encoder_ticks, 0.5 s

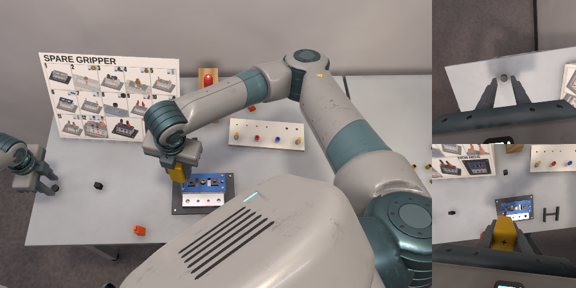R joints 69 14 -86 120 71 -99 136, 421 18 211, 0 -1 -100, -54 -84 0, 42. L joints 78 52 -119 89 82 -52 -65, 569 408 36, 0 0 -100, 96 -29 0, 39. Torso joints 928. Base. Camera 72 36 1053, 42 -15 -90, -31 -95 1
2829,2211,1065,3414,2853,920,3600,42,2937,2635,695,3057,2975,1458,1308,39,928,0,0,2048

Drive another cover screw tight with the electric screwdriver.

2831,2209,1066,3414,2858,919,3597,32,2937,2636,695,3058,2975,1458,1308,39,927,0,0,2048
